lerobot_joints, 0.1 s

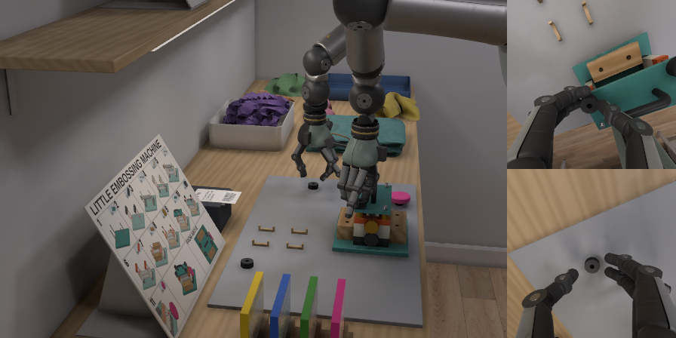R joints 87 36 -121 81 -57 2 -28, 560 -279 52, 0 0 -100, -96 28 0, 39, tips 0 -29 145, 23 28 146, 0 28 147, -23 100 131. L joints 101 16 -124 116 -58 -4 -112, 410 68 134, 1 1 -100, -47 -88 -1, 22, tips 0 18 144, 23 -10 144, 0 -22 147, -23 -86 142. Torso joints 874. Base. Camera 337 1568 765, 19 -92 -35, -98 -21 -1
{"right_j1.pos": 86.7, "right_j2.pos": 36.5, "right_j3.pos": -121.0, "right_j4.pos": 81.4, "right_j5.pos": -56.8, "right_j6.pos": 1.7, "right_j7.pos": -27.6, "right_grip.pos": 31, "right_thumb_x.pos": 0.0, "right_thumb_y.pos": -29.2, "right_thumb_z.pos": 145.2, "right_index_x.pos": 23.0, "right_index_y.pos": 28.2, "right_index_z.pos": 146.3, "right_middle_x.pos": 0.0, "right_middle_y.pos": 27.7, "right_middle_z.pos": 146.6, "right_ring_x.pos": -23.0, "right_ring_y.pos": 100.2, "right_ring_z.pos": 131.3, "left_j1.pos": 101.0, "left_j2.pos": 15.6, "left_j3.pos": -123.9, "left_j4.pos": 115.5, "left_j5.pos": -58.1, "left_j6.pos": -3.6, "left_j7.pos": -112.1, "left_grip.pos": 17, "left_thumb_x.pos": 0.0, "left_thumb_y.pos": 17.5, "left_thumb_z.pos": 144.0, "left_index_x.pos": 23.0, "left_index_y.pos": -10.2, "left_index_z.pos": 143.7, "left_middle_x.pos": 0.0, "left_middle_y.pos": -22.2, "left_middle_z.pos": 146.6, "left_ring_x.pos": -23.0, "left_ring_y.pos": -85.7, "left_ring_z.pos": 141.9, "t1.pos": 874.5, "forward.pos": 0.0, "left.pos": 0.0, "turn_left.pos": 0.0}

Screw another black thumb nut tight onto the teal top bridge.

{"right_j1.pos": 86.8, "right_j2.pos": 36.5, "right_j3.pos": -121.0, "right_j4.pos": 81.4, "right_j5.pos": -56.8, "right_j6.pos": 1.7, "right_j7.pos": -27.5, "right_grip.pos": 31, "right_thumb_x.pos": 0.0, "right_thumb_y.pos": -28.8, "right_thumb_z.pos": 145.1, "right_index_x.pos": 23.0, "right_index_y.pos": 28.3, "right_index_z.pos": 146.2, "right_middle_x.pos": 0.0, "right_middle_y.pos": 27.1, "right_middle_z.pos": 146.5, "right_ring_x.pos": -23.0, "right_ring_y.pos": 102.8, "right_ring_z.pos": 128.8, "left_j1.pos": 103.3, "left_j2.pos": 14.2, "left_j3.pos": -126.7, "left_j4.pos": 116.0, "left_j5.pos": -55.0, "left_j6.pos": -2.4, "left_j7.pos": -140.6, "left_grip.pos": 6, "left_thumb_x.pos": 0.0, "left_thumb_y.pos": 13.0, "left_thumb_z.pos": 142.5, "left_index_x.pos": 23.0, "left_index_y.pos": -9.2, "left_index_z.pos": 143.7, "left_middle_x.pos": 0.0, "left_middle_y.pos": -15.8, "left_middle_z.pos": 145.1, "left_ring_x.pos": -23.0, "left_ring_y.pos": -84.9, "left_ring_z.pos": 142.5, "t1.pos": 874.4, "forward.pos": 0.1, "left.pos": 0.1, "turn_left.pos": 0.0}
